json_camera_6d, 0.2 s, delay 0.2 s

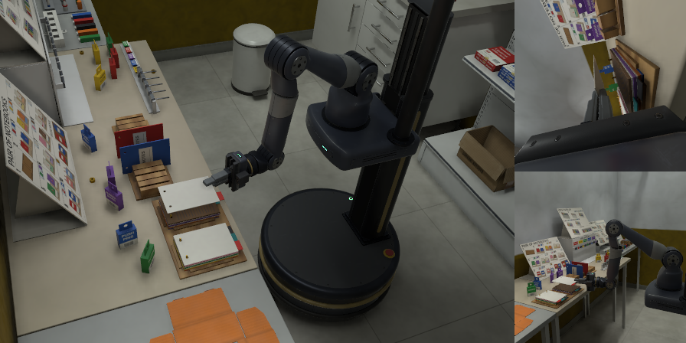R -140 35 1579, -80 37 -47, -7 73 68, 1. Base. Camera 1182, 7 -73 -68
{"arm": {"position": [-0.140, 0.035, 1.579], "rotation": [-0.595, -0.582, 0.555, -0.071, 0.726, 0.684], "gripper": 0.001}, "base": [0.000, 0.000, 0.000]}

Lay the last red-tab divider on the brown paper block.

{"arm": {"position": [-0.142, 0.052, 1.596], "rotation": [-0.595, -0.576, 0.561, -0.062, 0.729, 0.682], "gripper": 0.000}, "base": [0.000, 0.000, 0.000]}
